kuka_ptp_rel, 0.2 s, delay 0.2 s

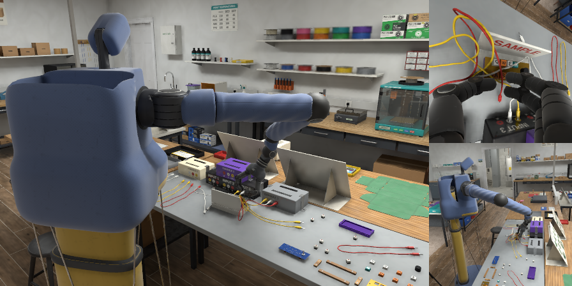R joints 89 71 -119 101 -55 26 52, 575 -450 97, -18 51 -84, 41 82 41, 14, tips 0 -19 158, 15 18 160, -15 17 160. Torso joints 905. Base. Camera -1071 -642 890, 93 19 -30, 20 -98 -1

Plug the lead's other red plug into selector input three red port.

PTP_REL {A1 1.36, A2 -4.68, A3 -0.78, A4 -0.77, A5 -4.35, A6 -5.04, A7 -1.01}
GRIP(14.0)
SET_base({forward 0.1, left 0.1, turn_left 0.09})
